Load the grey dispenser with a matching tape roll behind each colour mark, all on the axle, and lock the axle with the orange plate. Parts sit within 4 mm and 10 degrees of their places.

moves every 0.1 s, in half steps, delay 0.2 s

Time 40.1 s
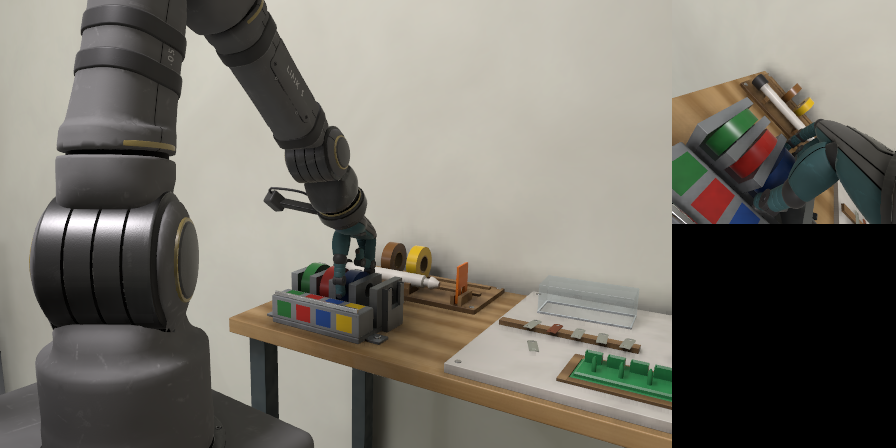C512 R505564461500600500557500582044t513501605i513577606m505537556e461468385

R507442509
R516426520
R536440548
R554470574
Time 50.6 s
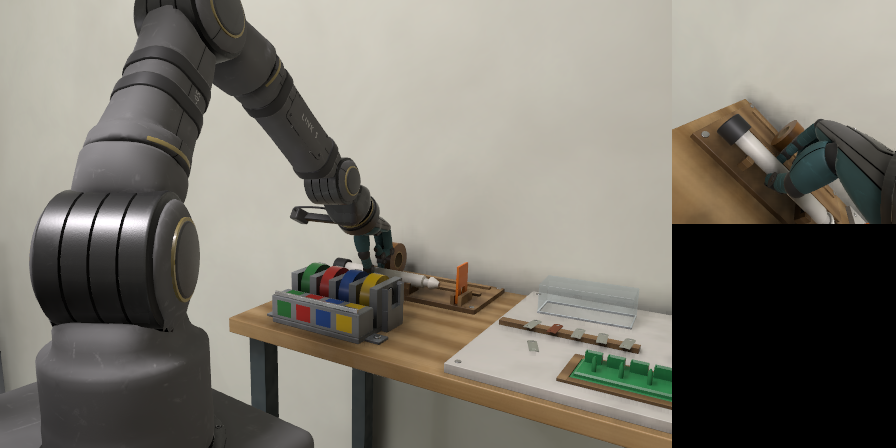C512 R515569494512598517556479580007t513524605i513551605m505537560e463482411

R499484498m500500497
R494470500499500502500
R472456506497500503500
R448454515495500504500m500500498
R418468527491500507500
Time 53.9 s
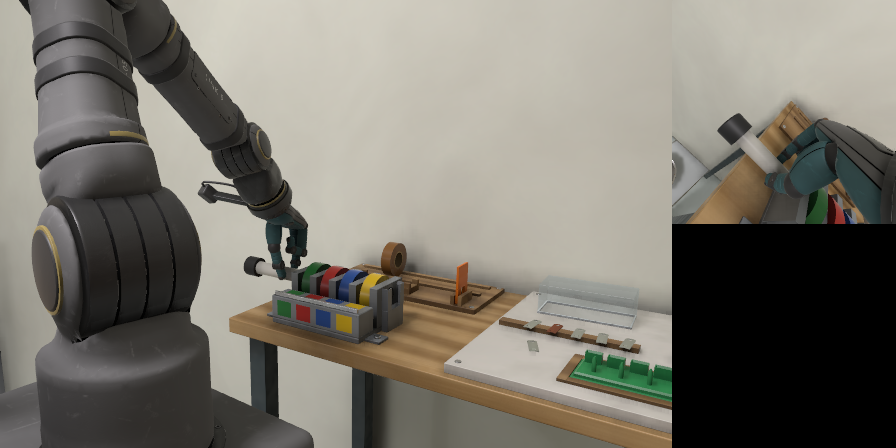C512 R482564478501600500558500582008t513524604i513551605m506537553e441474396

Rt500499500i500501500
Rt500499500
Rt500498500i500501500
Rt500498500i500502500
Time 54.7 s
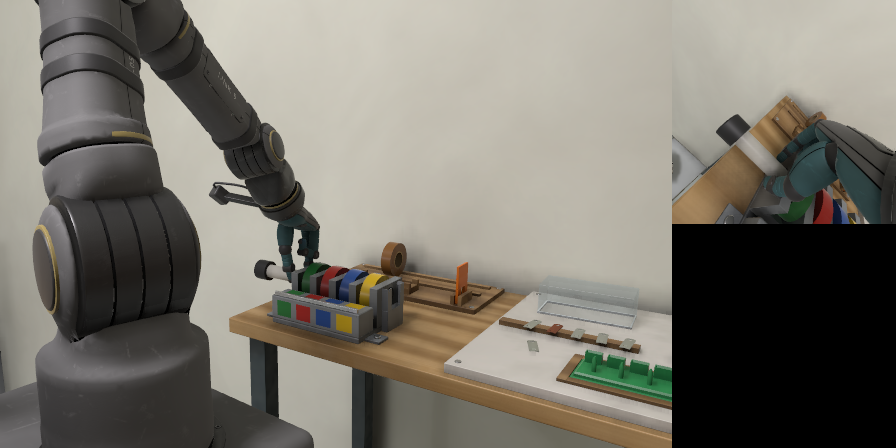C512 R485564475501600500558500582016t513519604i513557606m506537553e444472394

R483500513501500502500t500497500m500500505
R460500528m500501504
R434500546501498502500
R420502554
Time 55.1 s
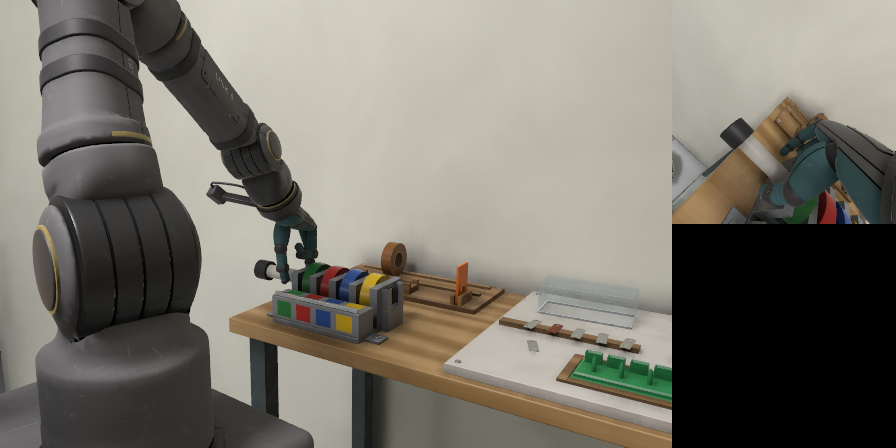C512 R482564477500600500558500582028t513511605i513567606m506536561e442473395

R423502553
R437502536
R453500509
R470498483
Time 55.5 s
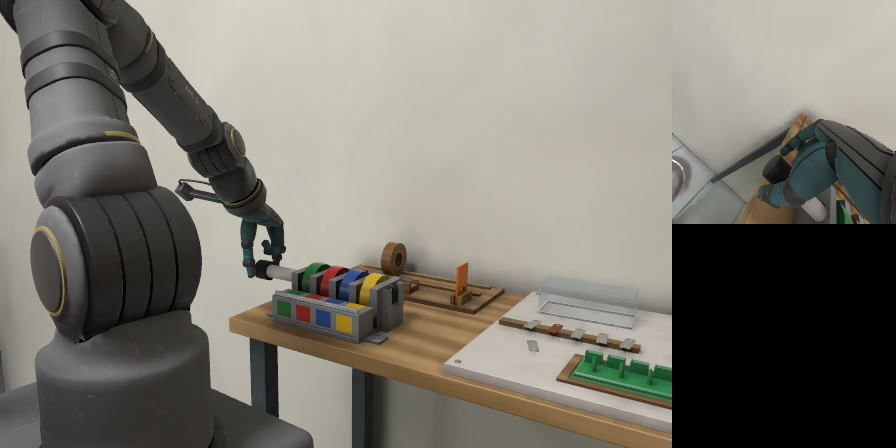C512 R468565486500600500557500582029t513511605i513567606m506536562e434478399

R491498469
R513498463
R538500458
R556500455
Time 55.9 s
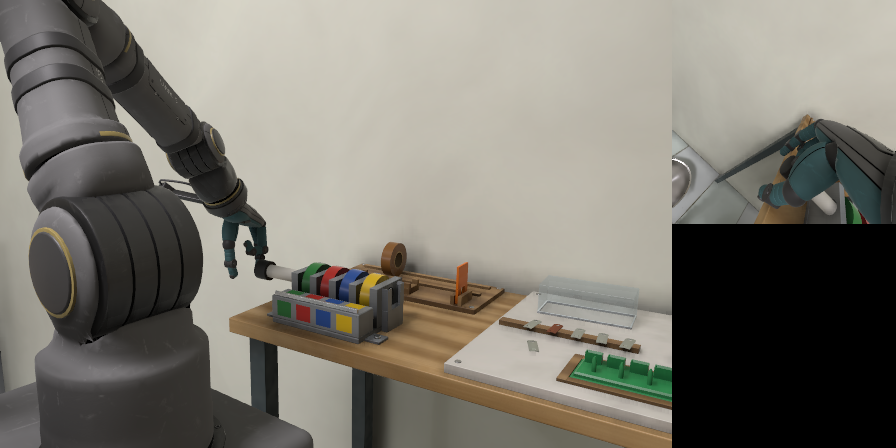C512 R464565483500600500557500582029t513511605i513567606m506536562e432477396

R564500455
R560500460
R545498469
R531500479i499500499
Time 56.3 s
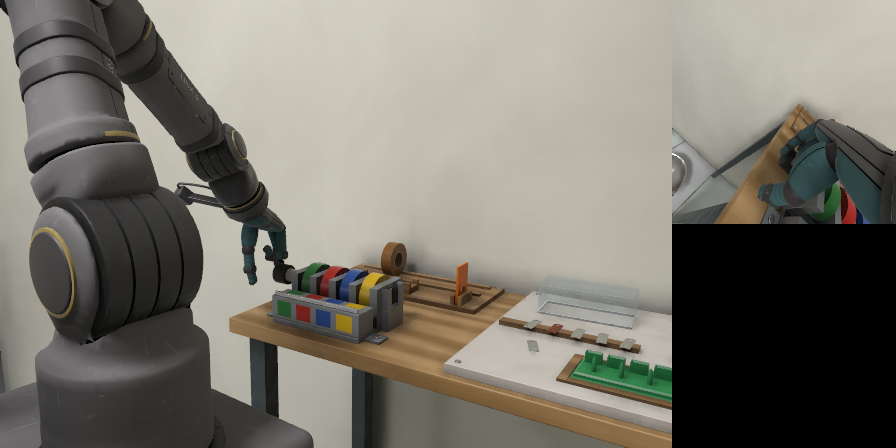C512 R473565475500600500557500582029t513511605i513567606m506536562e437473393

R515500487
hold
hold
Ri499500500
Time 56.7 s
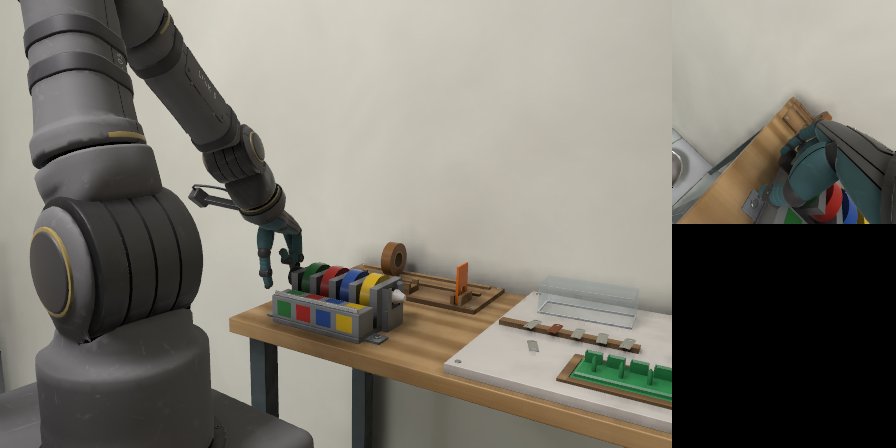C512 R478565472500600500557500582029t513511605i513568605m506536562e441471391

hold
R502492499
R502478501
R505454503
R516426506500502500500i499500501
R541420505
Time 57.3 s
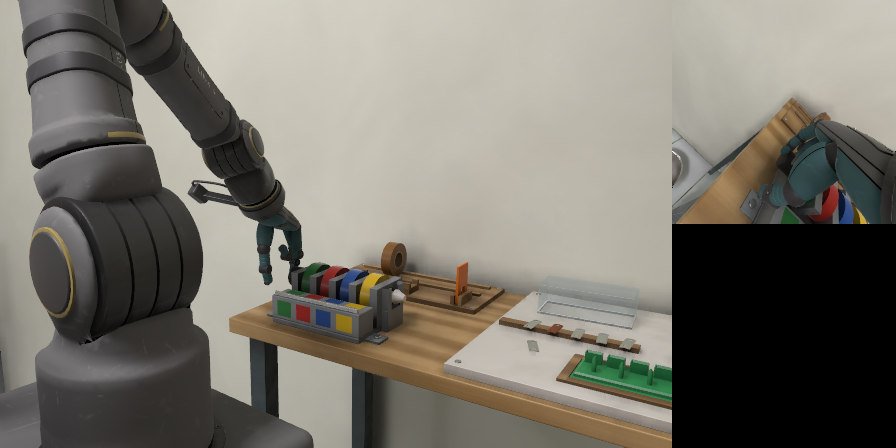C512 R478562472500600500557500582029t513511605i513568605m506536562e441471390

R578446505i500499500
R611480502i501499500
R629502499
R631508499
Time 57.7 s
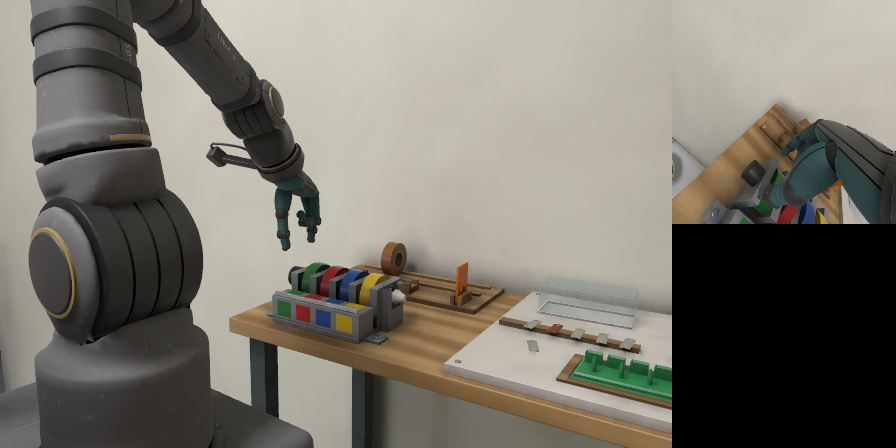C512 R488551473500600500558500582029t513511605i512567605m506536562e447468385

R631508499
R632510498
R634510498
R632510498
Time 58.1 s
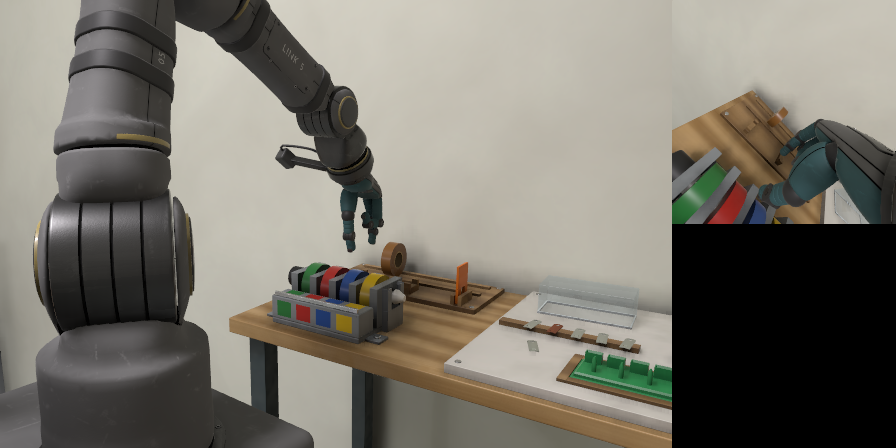C512 R511552473500600500557501582029t513511605i513567606m506536562e456470392

R628508497
R615506497e560536535
R589504498
R556504499
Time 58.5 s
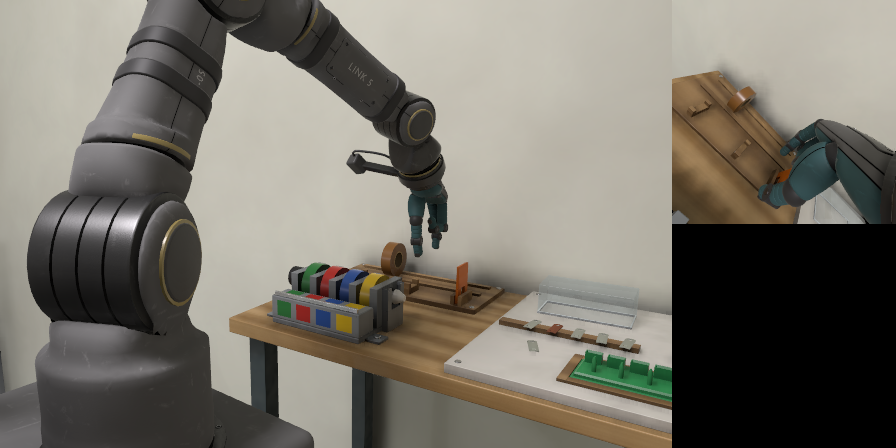C512 R535554474500600499558501582029t513511605i513567606m506536562e469475400

R527502499
hold
hold
hold
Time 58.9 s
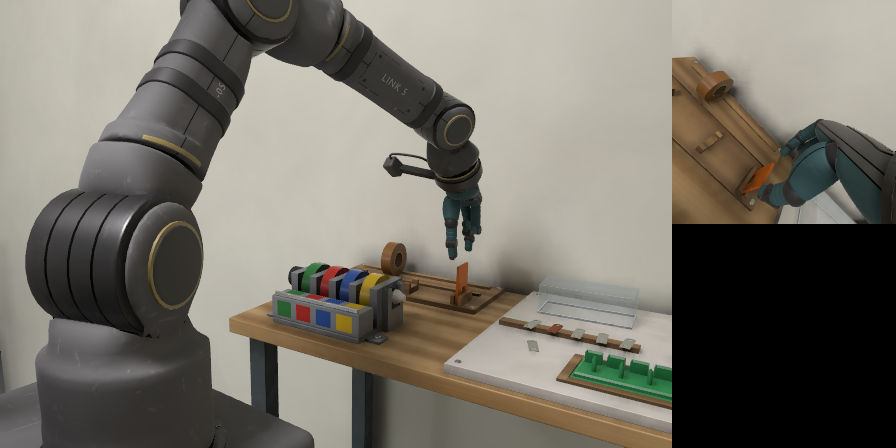C512 R545554474500600500558501582029t513511605i513567606m506536562e476480404

hold
R504506499
R505514496500502500500
R505528496
R503538497
R504536499
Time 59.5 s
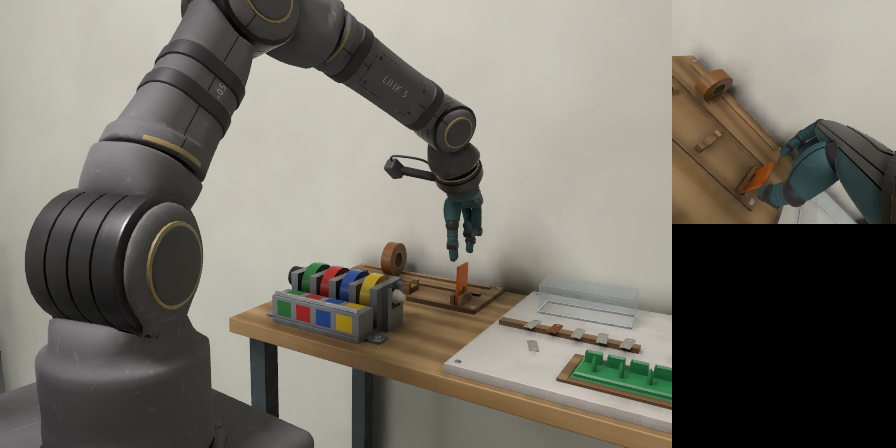C512 R545556473500600500558500582029t513511605i513567606m506536562e476480404

R502526499t500503500i500497500
R502514499t500508500i500491500
R500508500t500512500i500488500
Rt500511500i500488500
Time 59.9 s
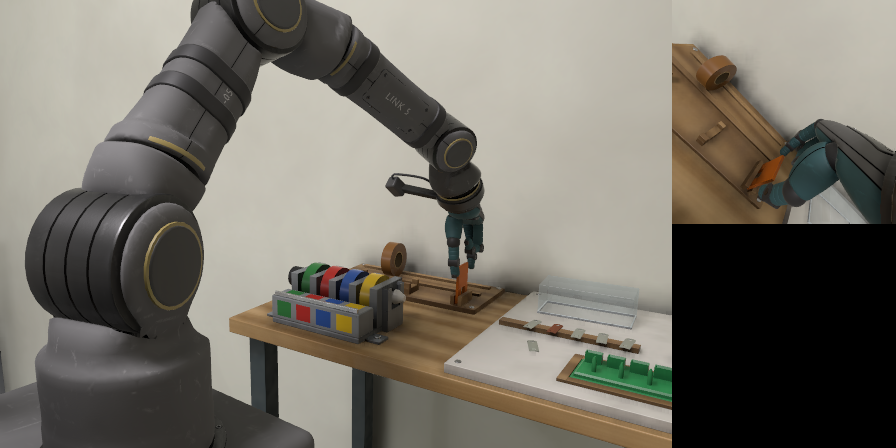C512 R546562473500600500558500581026t513512605i513566606m506536562e478482405

Rt500501500i500496499
Rt501507498i502490497m500500499
Rt502514496i503484495m500500497
Rt501517495i502484495
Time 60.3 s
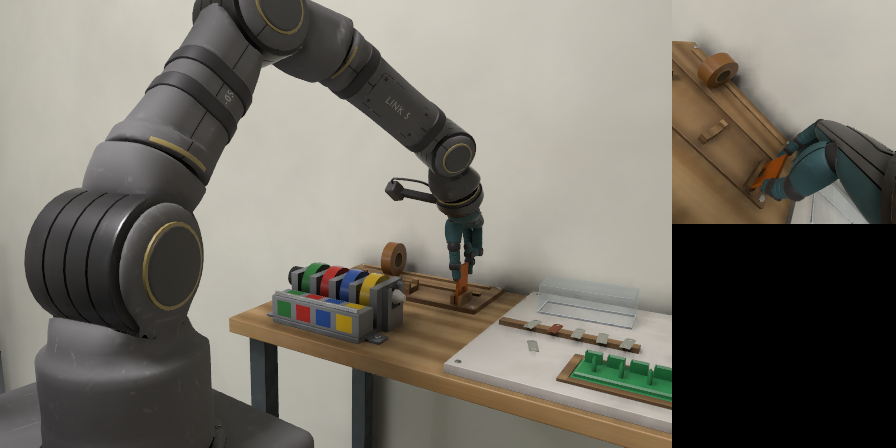C512 R546563473500600500558500581019t512516605i512559606m506536562e478482406

R501498498t502519495i502483495m500500497
R501486498t501518496m500500497
R499468498t501517496
R490440493m500500497
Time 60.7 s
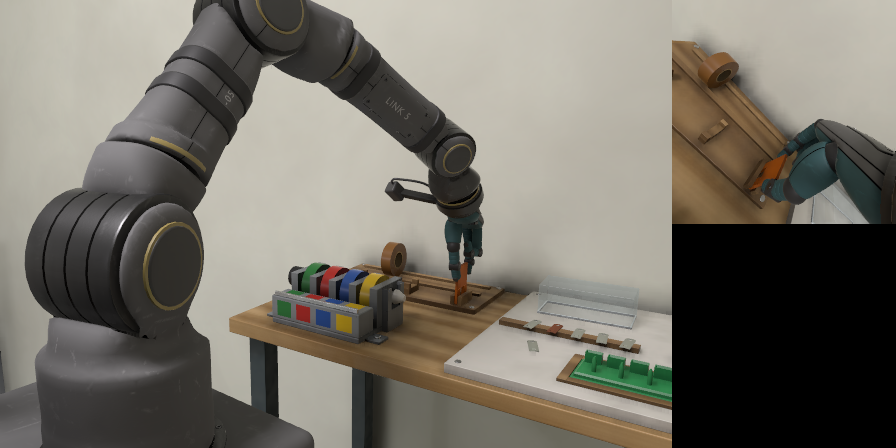C512 R546563473500600500558500581018t513517604i513558605m506536559e478482405

R476422482
R451430460
R427454441m500500498
R412474431500498500500
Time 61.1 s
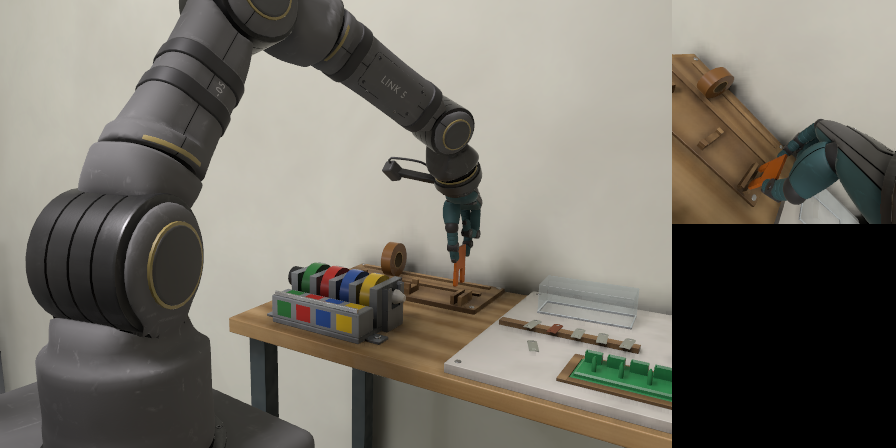C512 R543552471500600500558500581018t513517604i513558605m506536555e472476400

R408482430
R416488436m500501499
R429496445
R450508462
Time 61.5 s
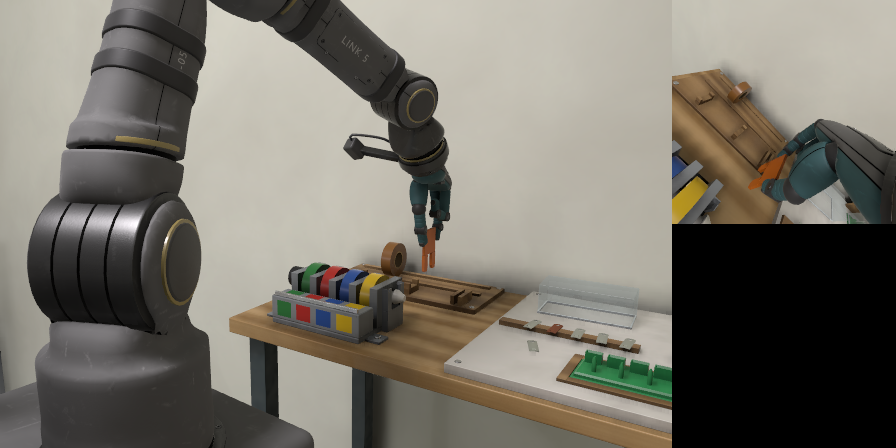C512 R527546459501600501558499582018t513517604i513558605m506537554e463467382

R469516478
R485514492
hold
hold
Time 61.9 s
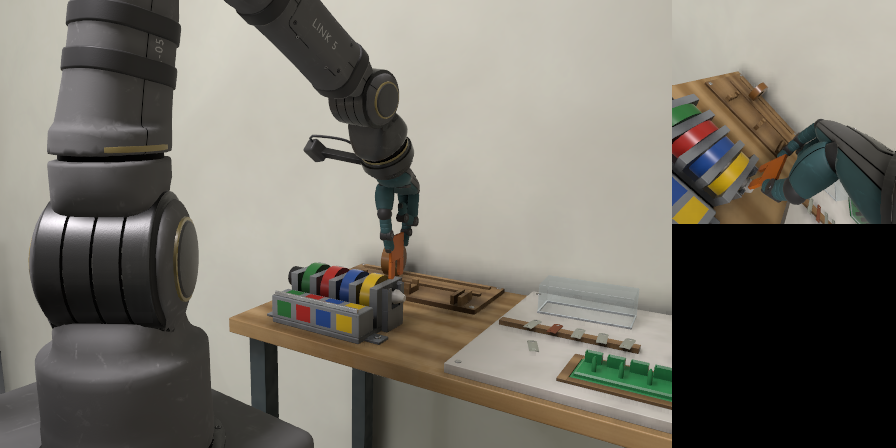C512 R518548452501600500558499582018t513517604i513558605m506537553e462465374

hold
R502500501
R503502503498502501500
R503506503498504501500
R503510503498504501500
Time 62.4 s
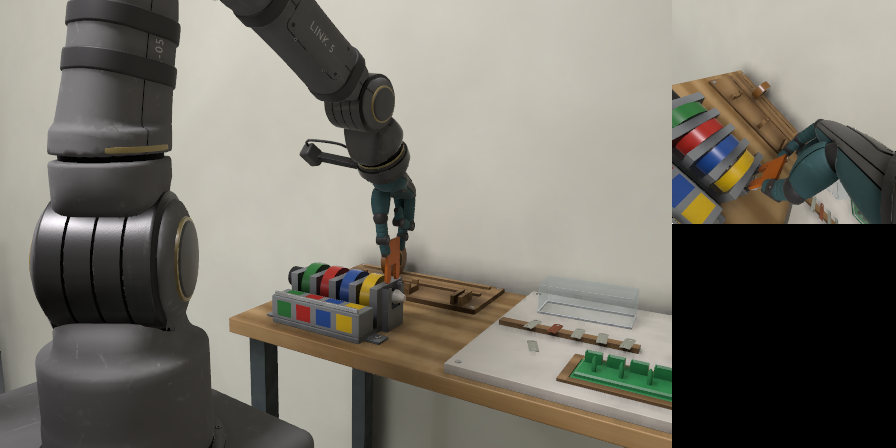C512 R518548452500600500558500582018t513517604i513558605m506537553e462465374

R502516501
R500522500
R500528500
R500532500
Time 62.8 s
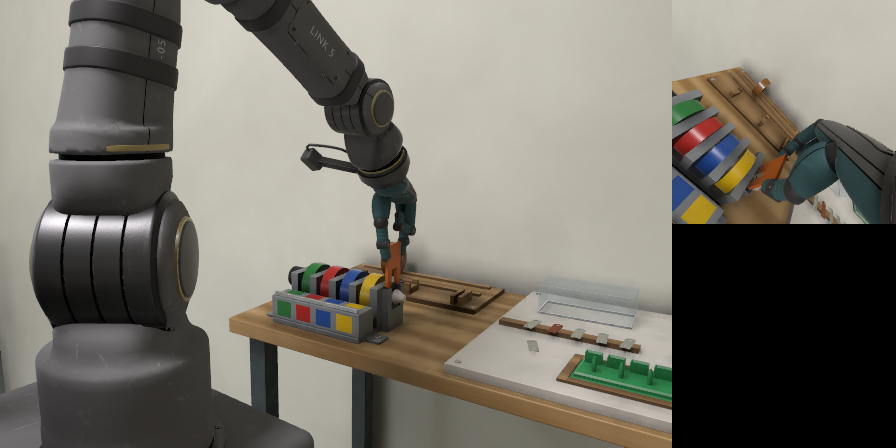C512 R518550452500600499559501580018t513517604i513558605m506537553e462466376

R502528501t502518496
R502524499
R502514499
hold
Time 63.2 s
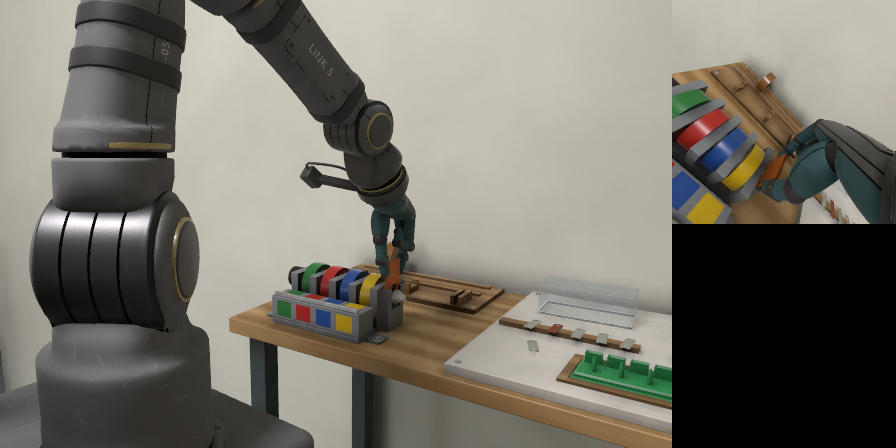C512 R518556453500600499559501580018t513517604i513558605m506537553e462466380

hold
hold
R500500500t501509498i501491498
R500502500t499500500i500499500
Rt500499500i500501500
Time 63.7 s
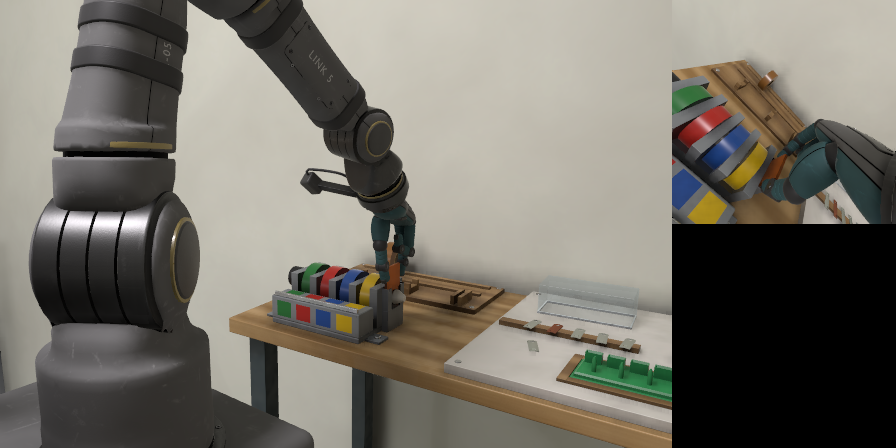C512 R518557452500600499559501580018t513517604i513558605m506537553e463466381

Rt500499500i500502500
Rt500498500i500502500
R502498501t500498500i500502500
R502488501t500494500i500507500m500499503
R500474500t500497500m500500505
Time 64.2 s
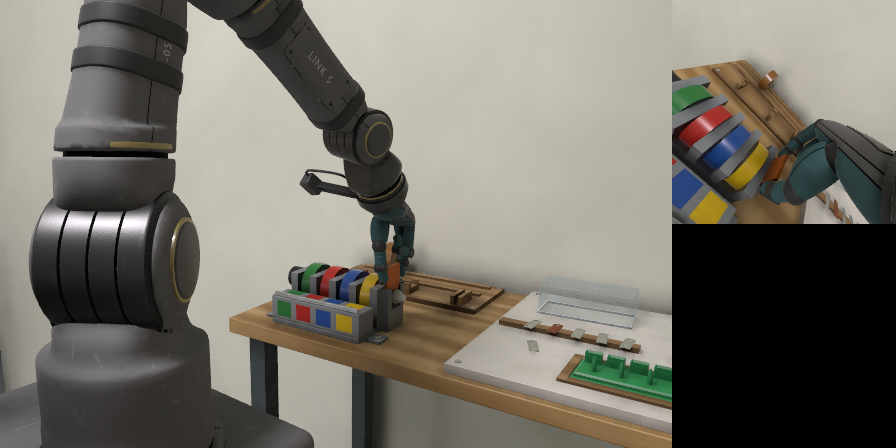C512 R518558452500600499559501580023t512514604i513561606m506537553e463466381

R499448498m500500505
R496428493m500500505
R485416477m500500504
R475416461m500500503
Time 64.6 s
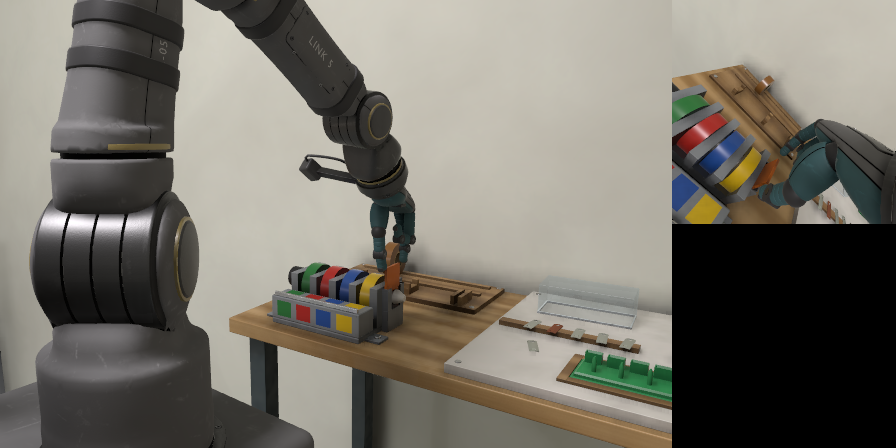C512 R517551452500600499559501581029t512511604i513567606m506537558e462466378

R467424449
R466434447
R472454458
R482470472e497510451
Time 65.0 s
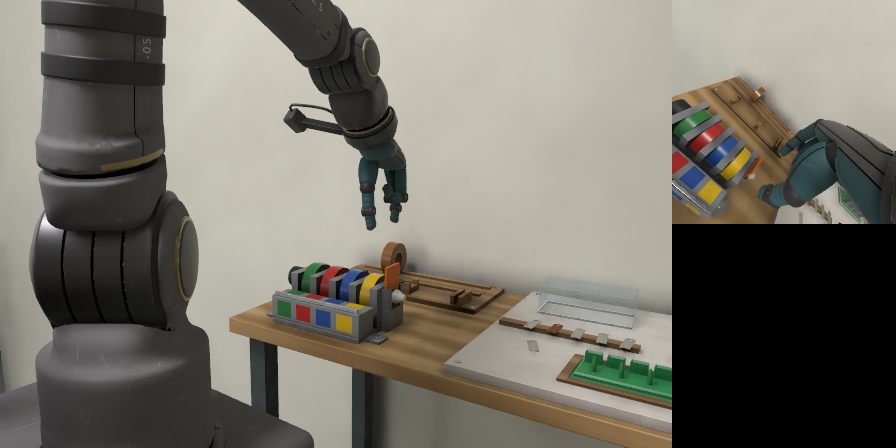C512 R512535444500600500559500580029t512511604i513567606m506537562e461466357

R492486486
hold
hold
R501500502
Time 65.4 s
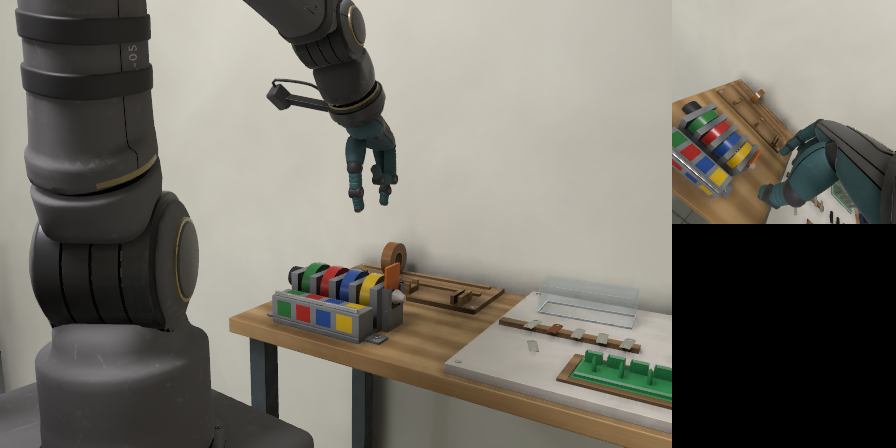C512 R509531440500600499559500580029t512511604i513567606m506537562e460467350

hold
hold
hold
hold
R501500502
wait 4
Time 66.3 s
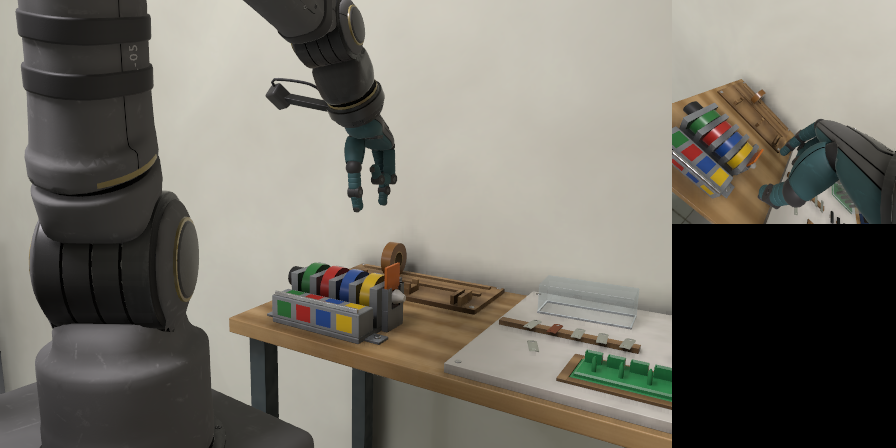C512 R509531440500600499559501580029t512511604i513567606m506537562e460467350

hold
hold
hold
hold
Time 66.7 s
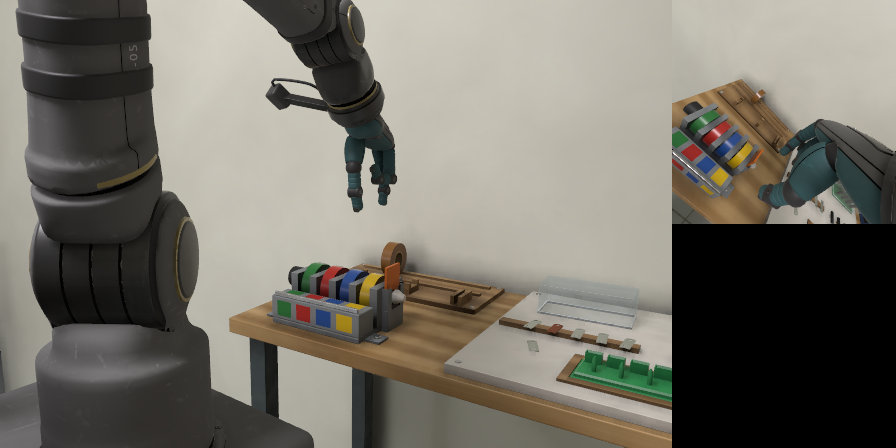C512 R509531440500600499559501580029t512511604i513567606m506537562e460467350

hold
hold
hold
hold
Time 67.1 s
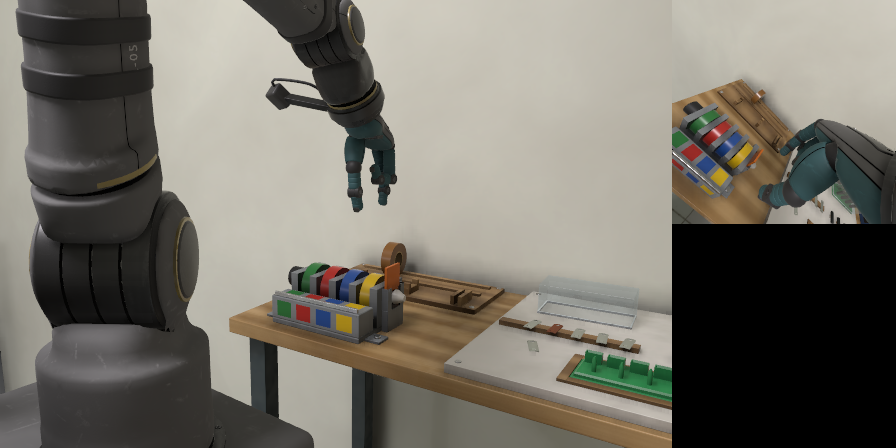C512 R509531440500600499559501580029t512511604i513567606m506537562e460467350

done
